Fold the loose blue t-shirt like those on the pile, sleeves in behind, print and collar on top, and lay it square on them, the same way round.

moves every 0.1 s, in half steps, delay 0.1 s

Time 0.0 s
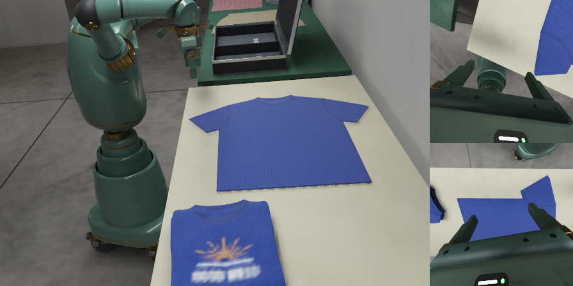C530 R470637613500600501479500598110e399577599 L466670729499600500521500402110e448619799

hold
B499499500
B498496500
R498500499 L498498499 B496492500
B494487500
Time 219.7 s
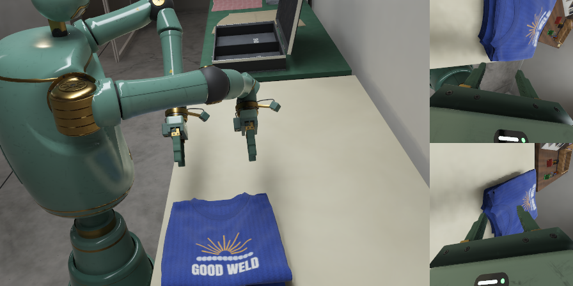C530 R514672522501573431500431427065e491603499 L461672522501573431501431427065e452579607

R499456494513500501500 L499454494514500500500
R500456496513500501507 L499456494514500500507
R499454494512500500500 L498456492512500500500e465420421
R498456492512502500507 L498456492512500500507e461432432
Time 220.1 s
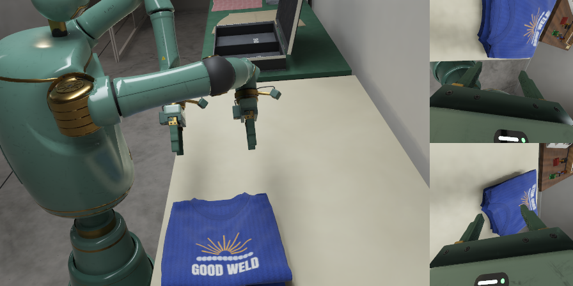C530 R514662521501579439501439421080e494594491 L461662521501579439500439421080e448557590

R501458491512502500500 L499458490512500500500e457438434
R500460488512500500506 L499462490512500500505e456450439
R500464488510500499500 L500464488510502499500e458458447
R500466488509500501504 L499464487509502501505e460464455
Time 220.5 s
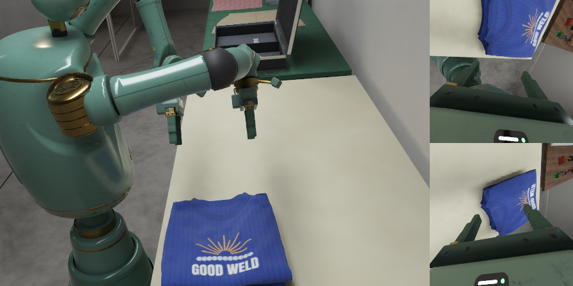C530 R514654520501584446500446416093e496587483 L461655519501584446501446416092e439544575

R499468490509500501500 L499468487509500501500e464472463
R498472489506500502503 L500472488507500500503e469478471
R499476490504500500500 L499478490506500499500e475484477
R501482491504500500500 L499480490504500500500e479488481
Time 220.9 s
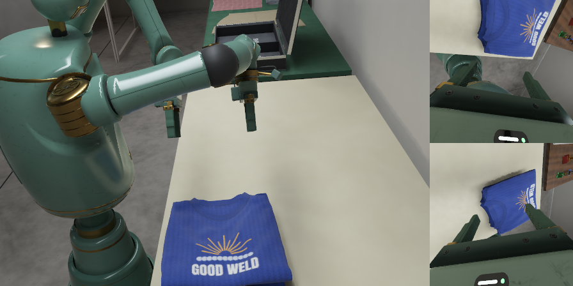C530 R514647517501587451501451413100e496582476 L461647517500588452501452412100e431538567

R499490494 Le489494491
R499496497
R500498500
hold
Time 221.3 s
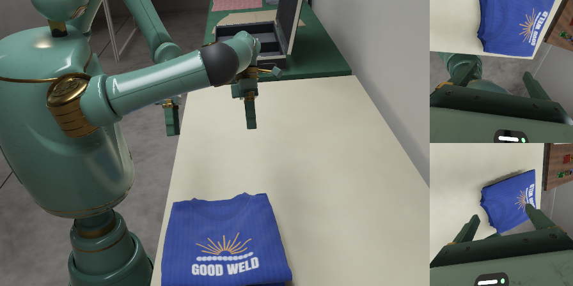C530 R514645516500588453501453412100e496581474 L461645516500588453501453412100e428536564

hold
L498498499
hold
hold
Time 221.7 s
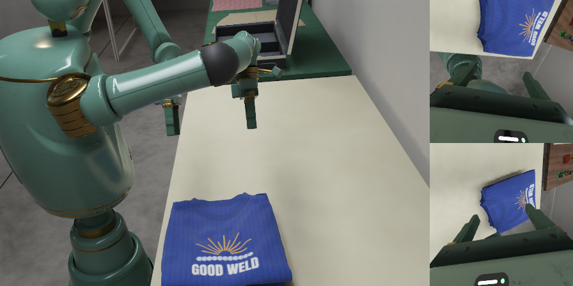C530 R514645516500588453501453412100e496581474 L461645516500588453501453412100e428536564

hold
hold
hold
hold
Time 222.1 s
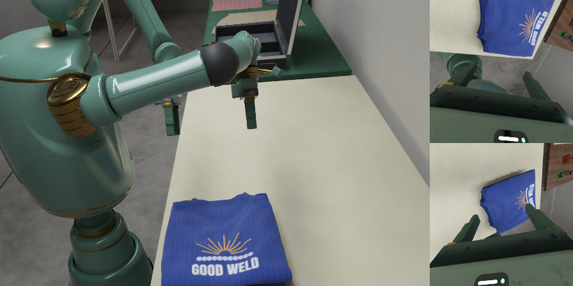C530 R514645516500588453501453412100e496581474 L461645516500588453501453412100e428536564

done
